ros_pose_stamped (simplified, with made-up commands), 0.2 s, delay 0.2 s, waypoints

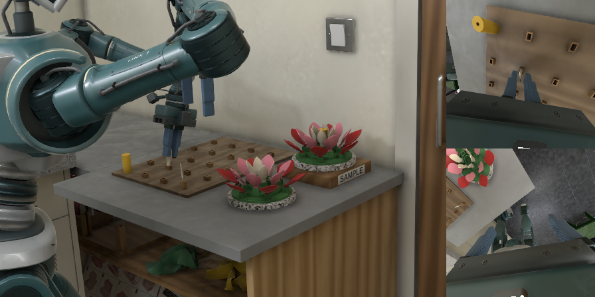R 322 -144 1148, 0 0 -100, 0 -100 0, 110. L 394 325 916, -27 -11 -96, 88 37 -29, 15. Base. Camera -133 -1489 1472, 34 90 -28, 93 -37 -6
right_pose: {position: {x: 0.3215, y: -0.1444, z: 1.1480}, orientation: {x: -1.000, y: 0.001, z: 0.001, w: 0.001}}
right_gripper: {position: 0.1100}
left_pose: {position: {x: 0.3941, y: 0.3248, z: 0.9156}, orientation: {x: -0.550, y: -0.822, z: 0.120, w: 0.083}}
left_gripper: {position: 0.0154}
base: {forward: 0.0000, left: 0.0000, turn_left: 0.000}

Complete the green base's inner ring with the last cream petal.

right_pose: {position: {x: 0.3215, y: -0.1446, z: 1.1479}, orientation: {x: -1.000, y: 0.001, z: 0.001, w: 0.001}}
left_pose: {position: {x: 0.3937, y: 0.3245, z: 0.9150}, orientation: {x: -0.545, y: -0.826, z: 0.121, w: 0.080}}
left_gripper: {position: 0.0004}
